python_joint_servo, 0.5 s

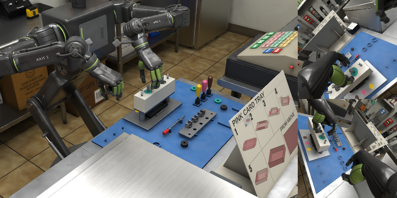R joints 112 74 -95 120 95 -65 14, 429 -251 220, 0 1 -100, 82 57 0, 15, tips 15 26 124, 15 68 125, 6 44 74, -10 40 66, -22 39 60. L joints 94 15 -83 113 59 -94 85, 432 -41 181, 1 0 -100, -98 18 -1, 43, tips 15 -18 125, 24 -76 125, 7 -76 126, -10 -40 65, -22 -39 59. Torso joints 380. Base. Camera 1179 -1021 908, -51 67 -55, 79 61 0
right.servo_j([1.947, 1.290, -1.650, 2.096, 1.658, -1.128, 0.243])
right.gripper.move(0.015)
right.move_thumb(0.015, 0.026, 0.124)
right.move_index(0.015, 0.068, 0.125)
right.move_middle(0.006, 0.044, 0.074)
right.move_ring(-0.010, 0.040, 0.066)
right.move_little(-0.022, 0.039, 0.060)
left.servo_j([1.643, 0.270, -1.444, 1.974, 1.038, -1.634, 1.479])
left.gripper.move(0.043)
left.move_thumb(0.015, -0.018, 0.125)
left.move_index(0.024, -0.076, 0.125)
left.move_middle(0.007, -0.076, 0.126)
left.move_ring(-0.010, -0.040, 0.065)
left.move_little(-0.022, -0.039, 0.059)
torso.move(0.380)
base.move(0.000, 0.000, 0.000)

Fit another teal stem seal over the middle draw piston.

right.servo_j([1.947, 1.289, -1.651, 2.096, 1.657, -1.128, 0.244])
right.move_middle(0.007, 0.044, 0.074)
right.move_ring(-0.010, 0.041, 0.065)
right.move_little(-0.021, 0.040, 0.059)
left.servo_j([1.663, 0.457, -1.404, 1.961, 1.091, -1.580, 1.316])
left.gripper.move(0.044)
left.move_index(0.024, -0.077, 0.125)
left.move_middle(0.007, -0.076, 0.125)
left.move_ring(-0.010, -0.040, 0.066)
left.move_little(-0.021, -0.039, 0.059)
